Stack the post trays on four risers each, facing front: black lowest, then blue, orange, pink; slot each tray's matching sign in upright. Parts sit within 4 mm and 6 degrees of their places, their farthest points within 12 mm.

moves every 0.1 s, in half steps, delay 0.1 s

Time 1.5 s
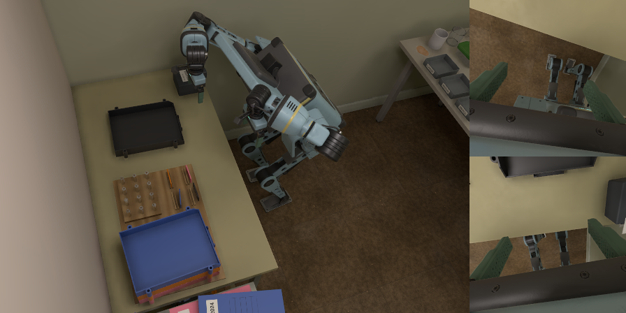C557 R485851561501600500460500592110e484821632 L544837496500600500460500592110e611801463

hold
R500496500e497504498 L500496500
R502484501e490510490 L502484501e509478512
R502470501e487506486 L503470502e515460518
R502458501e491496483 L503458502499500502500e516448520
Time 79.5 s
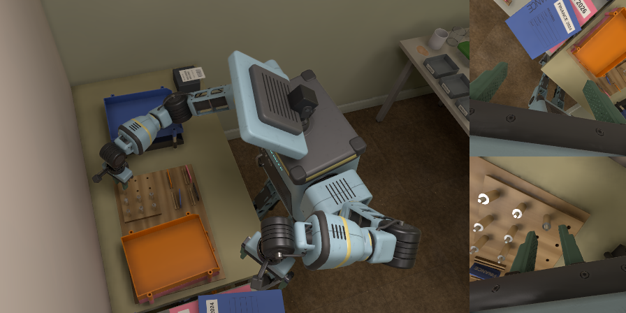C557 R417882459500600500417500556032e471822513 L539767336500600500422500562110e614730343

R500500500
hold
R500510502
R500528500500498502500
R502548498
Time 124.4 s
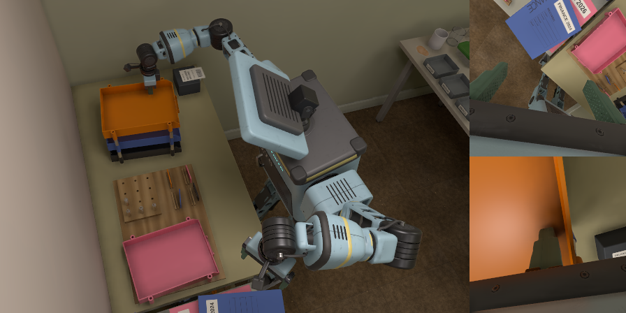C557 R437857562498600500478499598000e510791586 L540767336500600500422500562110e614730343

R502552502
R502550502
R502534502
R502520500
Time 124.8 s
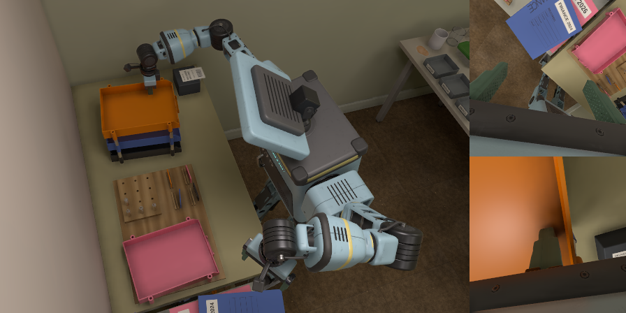C557 R437857562498600500478499598000e509792586 L540768336500600500422500562110e614730343

R502516500
hold
hold
hold
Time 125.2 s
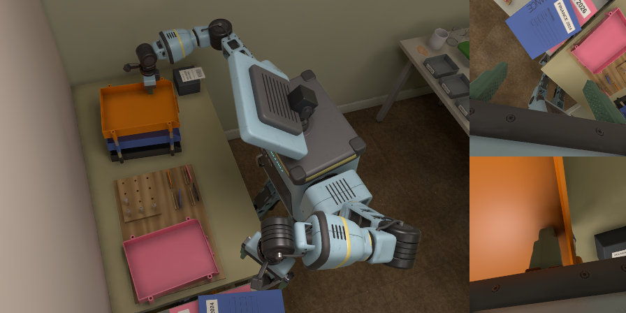C557 R437857562499600500478499597000e509792586 L539767336500600500422500562110e614730343

hold
R500498500
R500474500500500500532
R498438500
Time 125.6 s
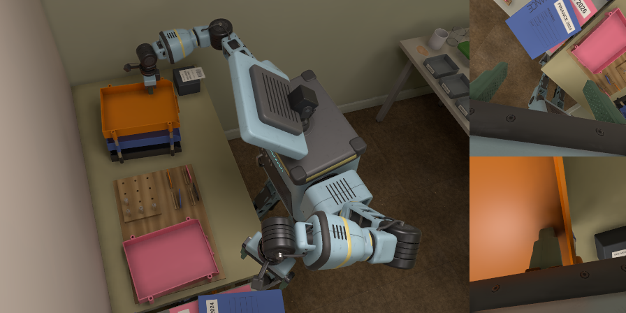C557 R438857562499600501478499598000e510791586 L539767336500600500422500562110e614730343

R503414504
R511426522499500504500
R518450545497500510500e546470520
R529474572496500514500e573462528
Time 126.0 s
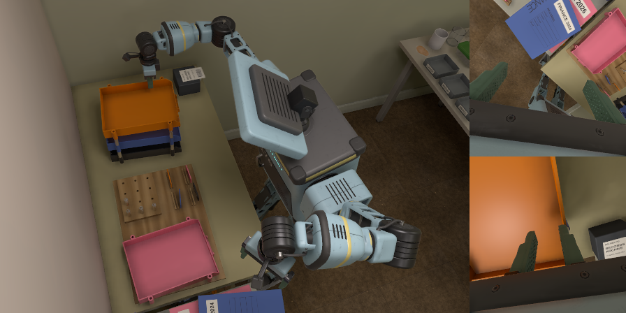C557 R438842564497600500478499598032e513788588 L539767336500600500422500562110e614730343

R539490592494500515500e583452525
R543504600494500517500e588456521
R541518592496500516500
R528522566498500512500
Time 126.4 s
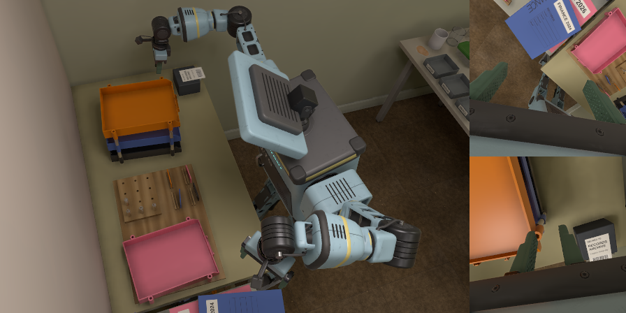C557 R446839582486599496478501597032e529779593 L539767337500600500422500562110e614730343

R515530538499500504500
R504520515
R501508504
hold
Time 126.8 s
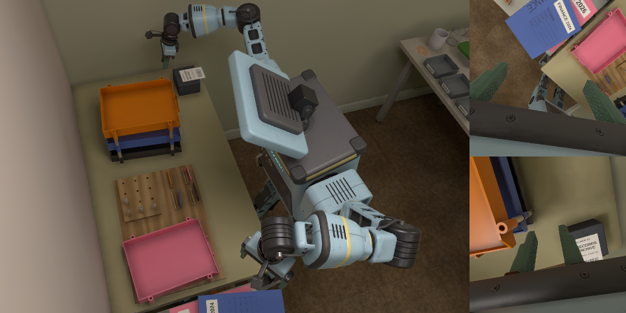C557 R450843592481598495478501597032e536777594 L539767337500600500422500562110e614730343

hold
R491488493500500498500
R478480483501500496500
R456482462503500492500
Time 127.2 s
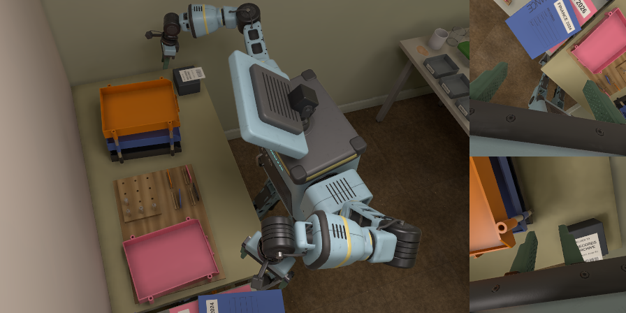C557 R450843591481598495478501597032e535777594 L539767337500600500422500562110e614730343

R437488443504500486500
R424498436504500484500
R420504433504500484500
R420508431504500484500
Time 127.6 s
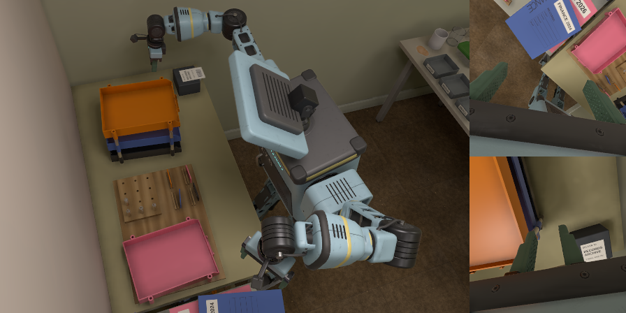C557 R437840581490599497478500598032e519784590 L539767337500600500422500562110e614730343

R424508436504500486500
R442510448503498490500
R462510467
R482506486
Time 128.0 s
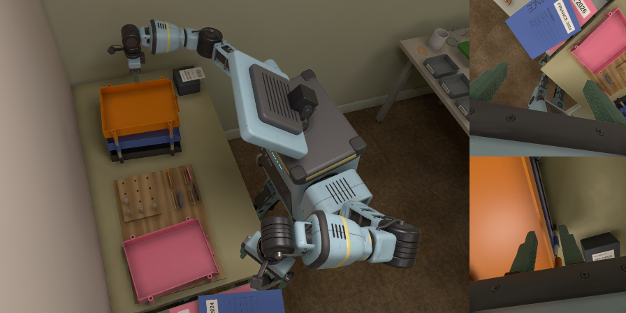C557 R422842568500600499478501597032e497798578 L539767336500600500422500562110e614730343

hold
R500500500
hold
hold
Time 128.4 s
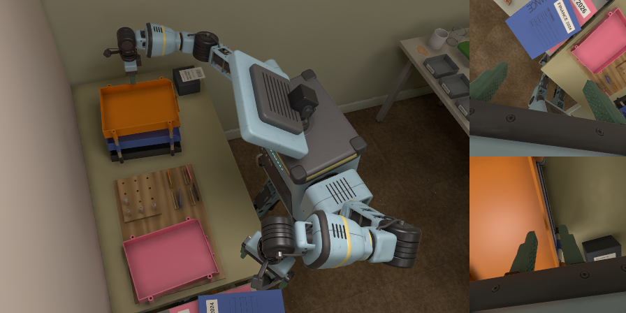C557 R419842566500600500477500597032e495799575 L539767337500600500422500562110e614730343

hold
R500500502
R500502502
hold
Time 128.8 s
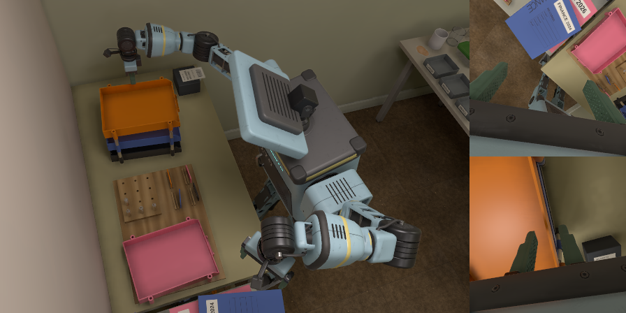C557 R419842566500600500477500597032e495799575 L539767337500600500422500562110e614730343

hold
hold
R502516500
R504532501
R504548499
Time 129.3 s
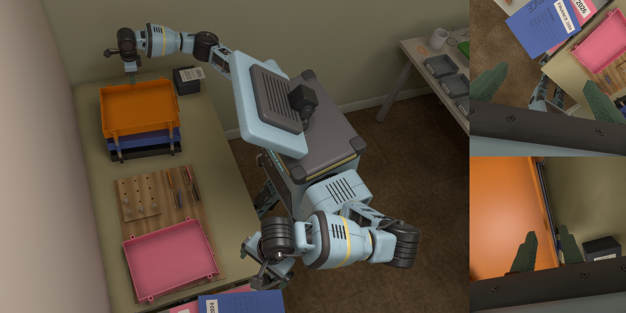C557 R419844566500600500477500597032e495799576 L539767336500600500422500562110e614730343

R500556498500502500500
R500552500
R500538500
R500520500
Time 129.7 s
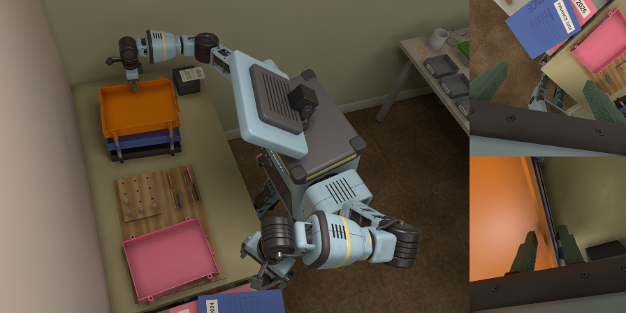C557 R420855566500600500478500598032e496801576 L539767337500600500422500562110e614730343

hold
hold
R500500500500500500468
hold
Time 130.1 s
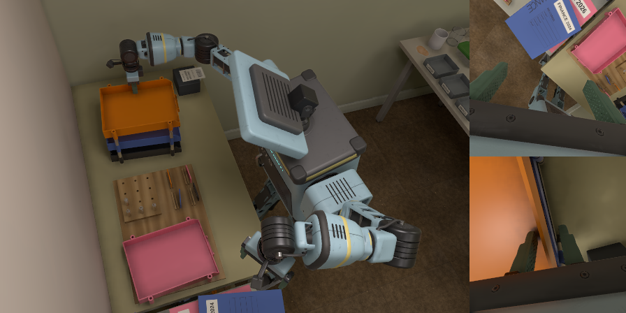C557 R420857566500600500478500598032e496802576 L539767337500600500422500562110e614730343

hold
hold
hold
hold
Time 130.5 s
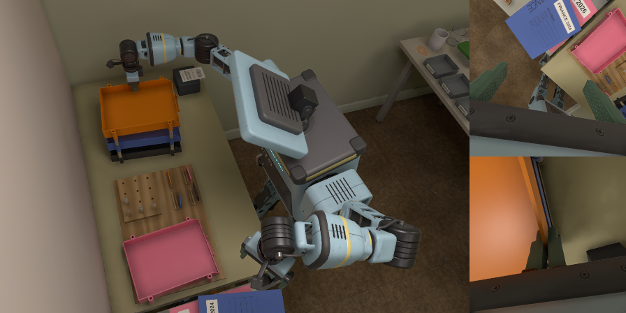C557 R420857566500600500478500598004e496802576 L539767337500600500422500562110e614730343

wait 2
R500494498498500504500
R501490496495498505500
R499484496493498507500
R500480498489500509500
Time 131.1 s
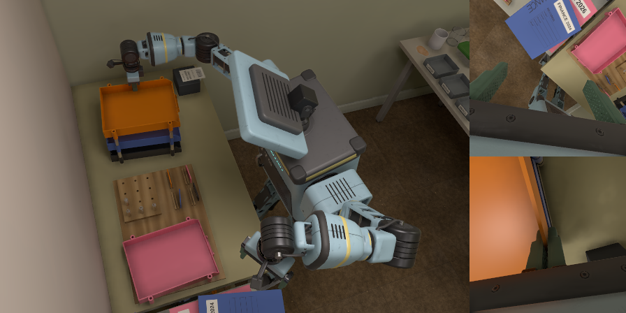C557 R420857566498600502478498597004e497801577 L539767337500600500422500562110e614730343

R500480498487500506500
R501486496488500502500
R502490498
hold
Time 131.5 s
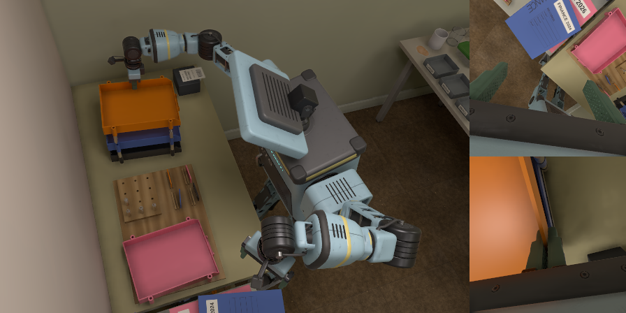C557 R420854566493600497477502597004e499800579 L539767337500600500422500562110e614730343

hold
hold
R503496494496500501500
R504496488
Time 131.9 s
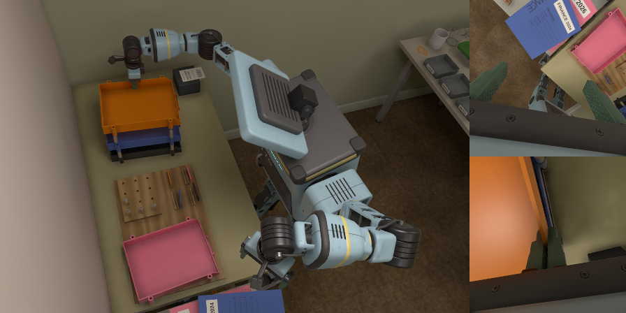C557 R420853566493600497477501597004e499799579 L539767337500600500422500562110e614730343

R504498488494500501500
R503500490492500501500
R502504496
R500506498
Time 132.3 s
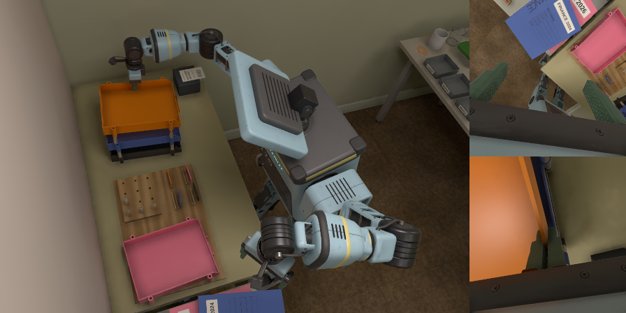C557 R420854564491600495477503597004e500799580 L539767337500600500422500562110e614730343

R500508498
R500506498
R502502500494500497500
hold
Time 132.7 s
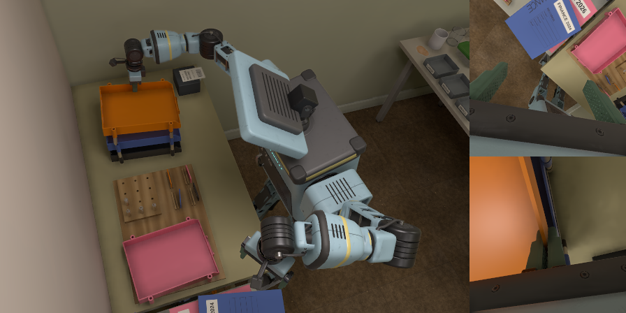C557 R420856564491599495477503597004e500799580 L539767337500600500422500562110e614730343

hold
hold
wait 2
R502496496
hold
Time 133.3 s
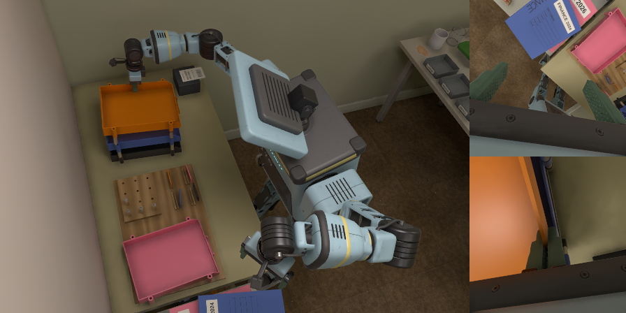C557 R420856564492600494477504597004e500799580 L539767337500600500422500562110e614730343

hold
hold
R500496502
R499496506
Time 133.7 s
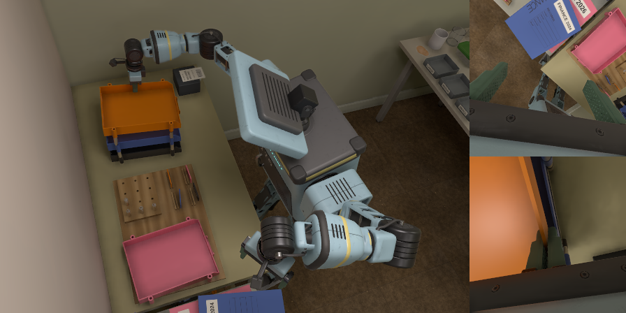C557 R420856564492600494477504597004e500799580 L539767337500600500422500562110e614730343

R499496506498500502500
R499498506
R501498504
hold
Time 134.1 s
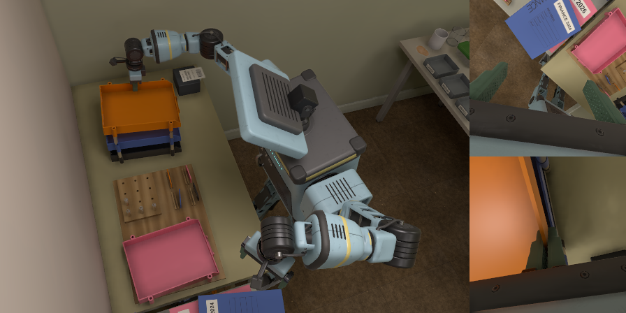C557 R420856565491599495477503597004e501799580 L539767337500600500422500562110e614730343

hold
hold
R500496500499500496500
R498496500501502494500
R498496498501502496500
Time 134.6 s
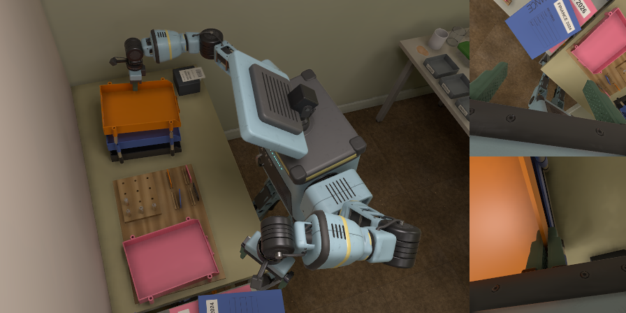C557 R420856566492600496477502597004e500799580 L539767337500600500422500562110e614730343

R500498498500500498500
R502500496498498498500
R500500498498500498500
R500502500
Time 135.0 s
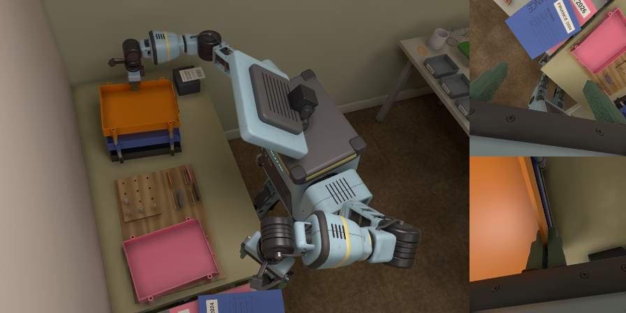C557 R420856565494600498478500597004e499800579 L539767337500600500422500562110e614730343

R500502500498500498500
R502502498
R502500498
hold
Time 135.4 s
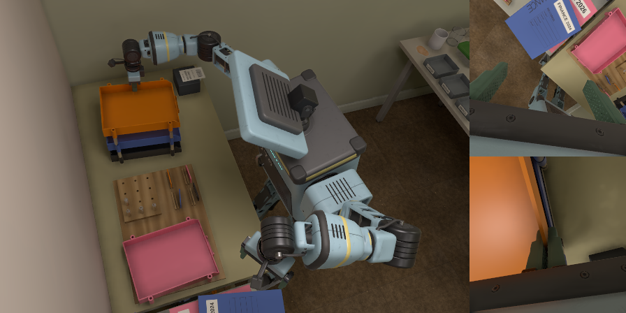C557 R420857565494600498478501597004e498801578 L539767337500600500422500562110e614730343

hold
R502496500498500498500
R502492502
R502492502496500499500
R504494502496500499500
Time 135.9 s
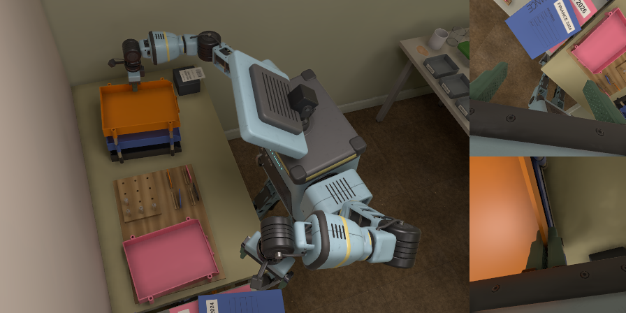C557 R420857566495600498478501597004e498801578 L539767337500600500422500562110e614730343

R504496502498500500500
R502498498
R501502496498500500500
R499504496
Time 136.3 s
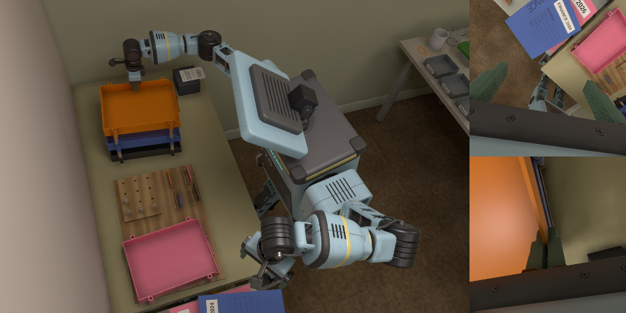C557 R420857566495600499478500597004e499800579 L539767337500600500422500562110e614730343

hold
hold
hold
R500500498502500498500
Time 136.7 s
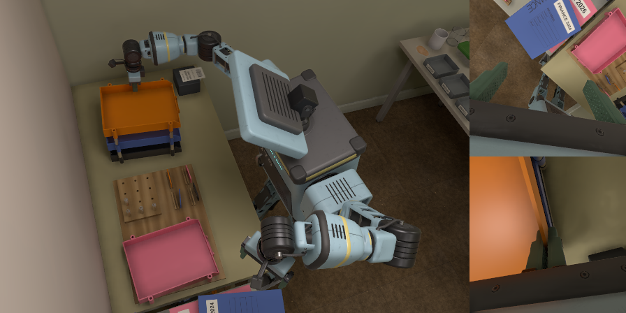C557 R420857566494600498478500597004e499801579 L539767337500600500422500562110e614730343

R501504496504500499500
R501510496
R502514498
R502514500
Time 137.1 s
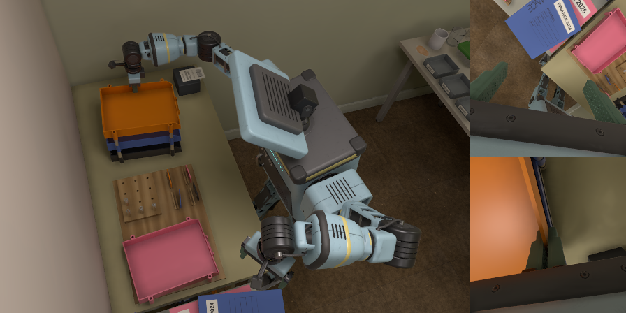C557 R420859565494600500477499597004e498801578 L539767337500600500422500562110e614730343

R502518500
hold
hold
R500510500
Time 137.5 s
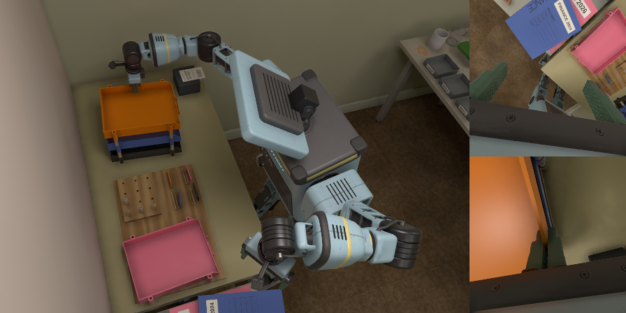C557 R420859565494600500478499597004e498801578 L539767336500600500422500562110e614730343

R500502500
hold
hold
hold
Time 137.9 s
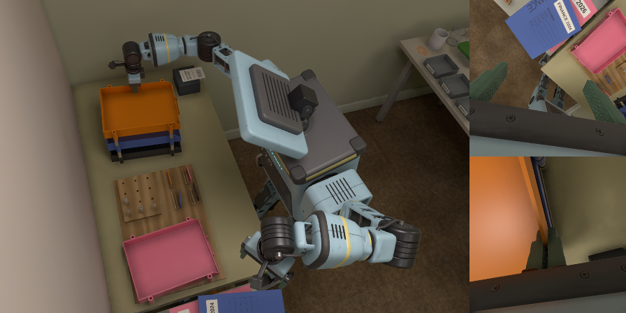C557 R420859565494600500478499597004e498801578 L539767337500600500422500562110e614730343

hold
R502504500504500501528
hold
R500502500
hold
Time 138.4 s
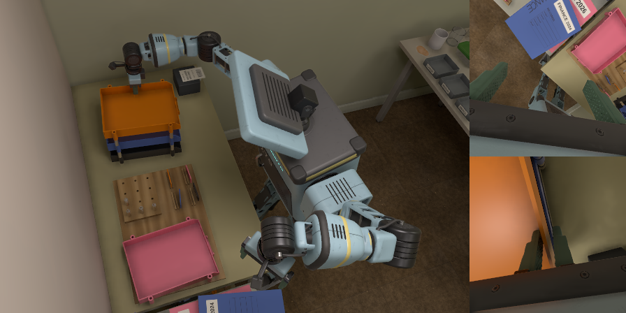C557 R420859566494600501477498597023e499801578 L539767337500600500422500562110e614730343

R498496500
R500480500
R500458500
R500430500
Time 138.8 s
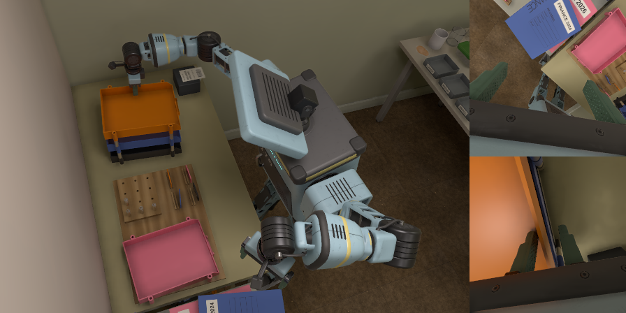C557 R420858565494600501477497597032e498801578 L539767337500600500422500562110e614730343

R501414492
R501424464500502502500e491484495
R503446432500504502500
R504470406500504502500
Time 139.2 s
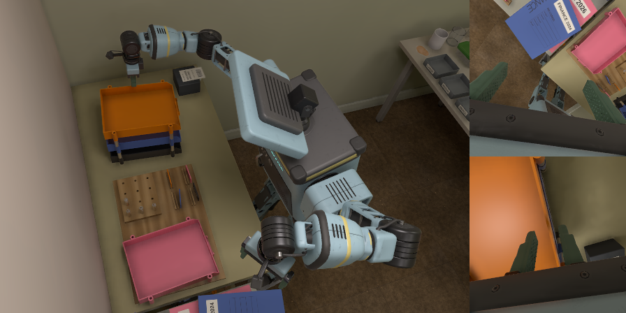C557 R420842562493600501478497598032e498798578 L539767337500600500422500562110e614730343

R504490390499504504500
R503500385497506506500
R503506385497506506500
R505510386498506504500
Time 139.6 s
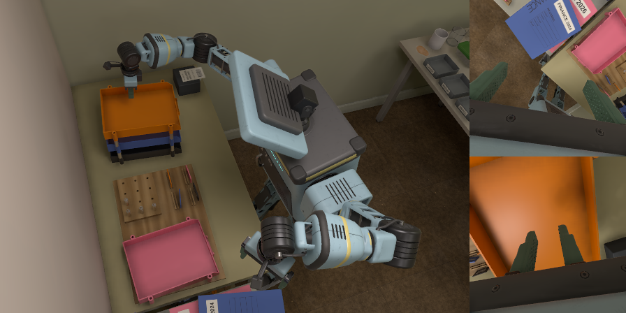C557 R421838540490600501482497598032e493800573 L539767337500600500422500562110e614730343

R505514386498506504500
R505516386497506506500e464518453
R504516388499506506500
R502514387499506506500
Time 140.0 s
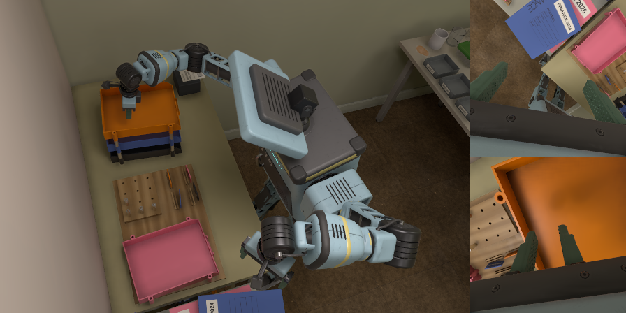C557 R422841515487599500487498599032e485805564 L539767337500600500422500562110e614730343

R505514386497506506500
R505514386497506506500
R504514388497506506500
R502516387499506506500
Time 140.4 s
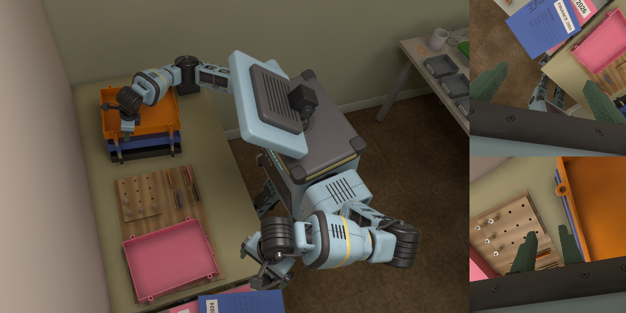C557 R422844490482598499492499600032e477810549 L539767337500600500422500562110e614730343

R504516388499506506500e472512418
R504520388499506506500e477510416
R504528390499506508500e483514413
R504538394497506508500
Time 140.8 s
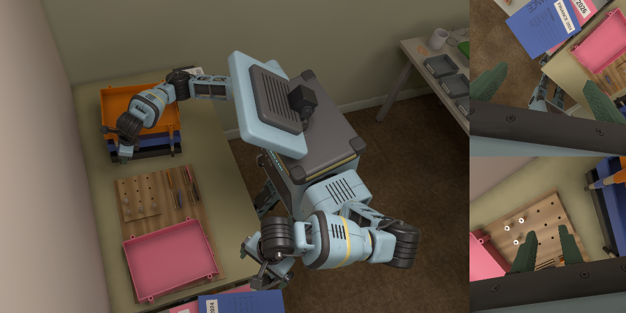C557 R423848466478598500496499600032e470813531 L539767337500600500422500562110e614730343

R503550400497506506500
R504566410499506506500
R502578422499504506500
R501592442499504506500
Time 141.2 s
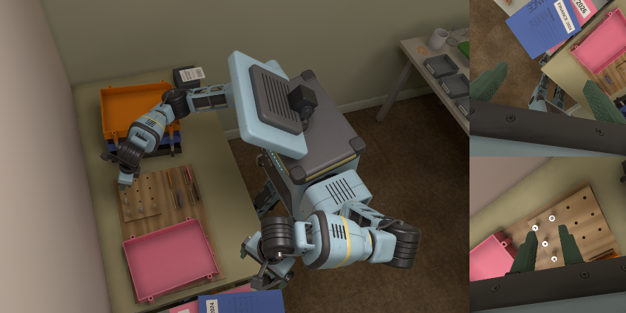C557 R424859444474597500501500600032e470818512 L539767337500600500422500562110e614730343

R501598462499504504500
R501582480498502504500
R499556494498502502500e509518493
R498528500
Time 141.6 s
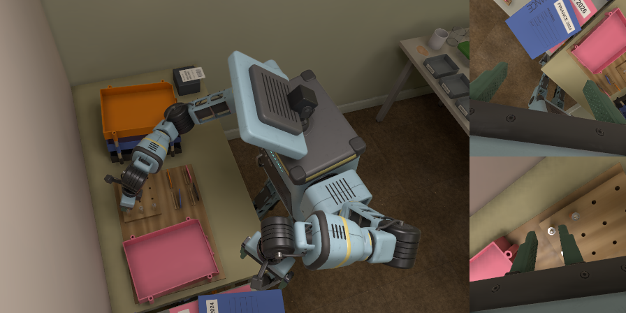C557 R424878434471596500504501600032e474826503 L539767336500600500422500562110e614730343

R500508500
hold
hold
hold
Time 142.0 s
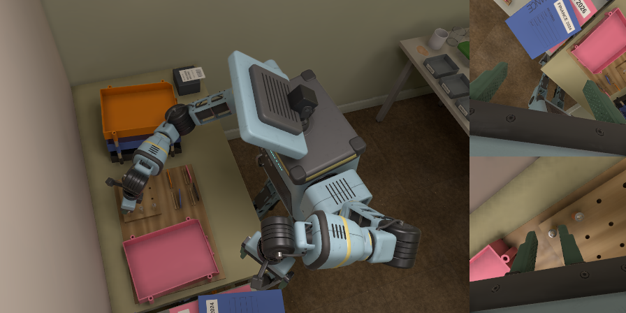C557 R424882434471596500504501600032e474827503 L539767337500600500422500562110e614730343

hold
R498500502
hold
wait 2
R498520504502500502500
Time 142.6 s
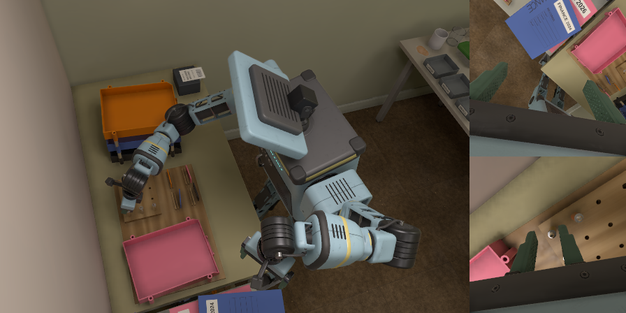C557 R424882435471596500504501600032e474827503 L539767337500600500422500562110e614730343

R497540508
R499560506502500500500
R500564502
R500558498
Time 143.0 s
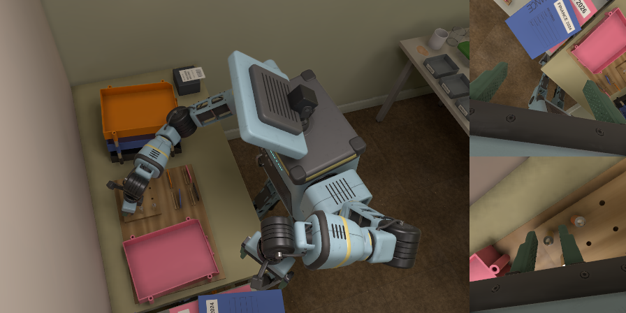C557 R423891436470595501504500600032e476830502 L539767337500600500422500562110e614730343

R500542500
R500520500
hold
R500500500
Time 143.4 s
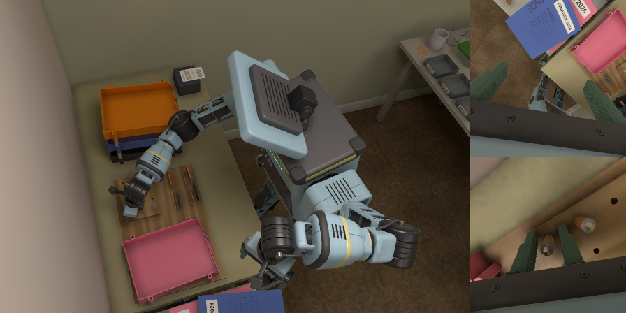C557 R423898436470595501504500600032e478833500 L539767337500600500422500562110e614730343

R500502500500500500468
hold
hold
hold
hold
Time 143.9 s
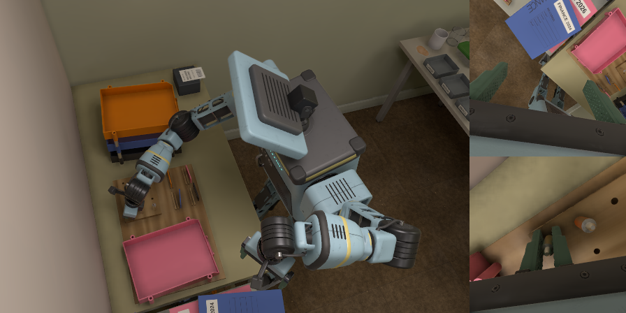C557 R423899436470595501504500600014e478833500 L539767337500600500422500562110e614730343

hold
R500482500
R500460500
R499430504e482470518
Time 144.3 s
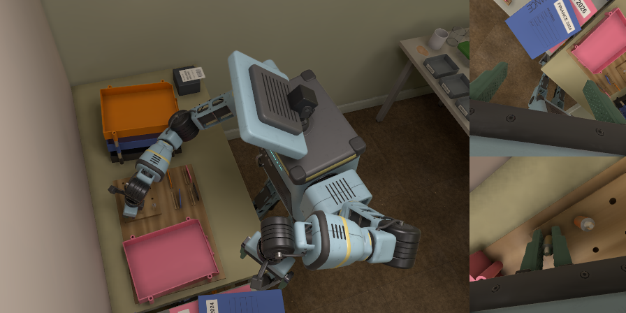C557 R423896436470595501504500600014e477833500 L539767336500600500422500562110e614730343

R499408508500498500500e477460523
R496392518e476456527
R494392528e478458531
R489396541e479458538
